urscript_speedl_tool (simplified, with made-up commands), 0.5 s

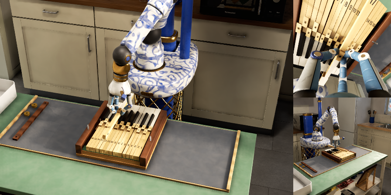R -111 1062 1506, -9 99 -9, -95 -6 31, 6, tips 0 -16 145, 5 7 142, -5 7 142. Base. Camera 1197, 0 55 83, 100 -1 0

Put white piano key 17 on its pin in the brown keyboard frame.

speedl(in_tool([-0.005, 0.148, 0.048, 0.17, 0.06, 0.03]), a=5)
rq_move(236)
set_thumb([0.000, 0.000, 0.000])
set_index([0.000, 0.000, 0.000])
set_middle([0.000, 0.000, 0.000])
set_base([0.000, 0.000, 0.000])
